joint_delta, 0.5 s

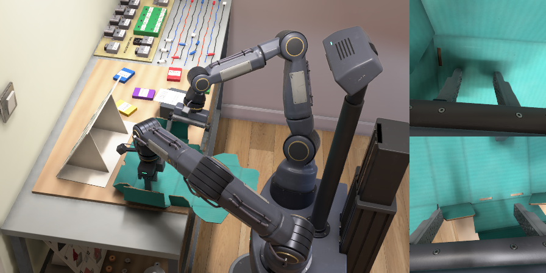R joints 11 17 30 100 -16 61 -64, 446 -123 89, 12 27 -95, 99 -4 11, 110. L joints -8 46 27 74 -36 79 -138, 515 40 27, -5 0 -100, -1 -100 0, 48. Torso joints 358. Base. Camera 178 1215 1330, 11 -74 -67, -98 -20 6

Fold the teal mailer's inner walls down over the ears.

R469600481350455543495500 L503509498502502500497501 T499 B500500500
